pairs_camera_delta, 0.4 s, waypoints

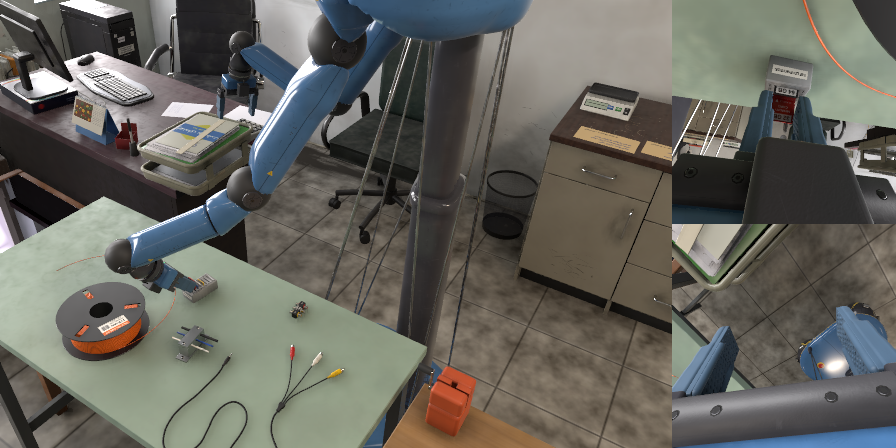R -315 -352 1845, -19 77 61, 86 -18 49, 94. L -379 150 1478, 41 35 84, -76 -37 53, 23. Base. Camera 1852, 3 -81 -58

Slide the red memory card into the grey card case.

R: position x=+0 y=+0 z=+0 | L: position x=-1 y=+7 z=+5 rotation rx=-0.1 ry=-0.1 rz=+0.1 grip=-23 | base forward=+0 left=+0 turn_left=+0.0
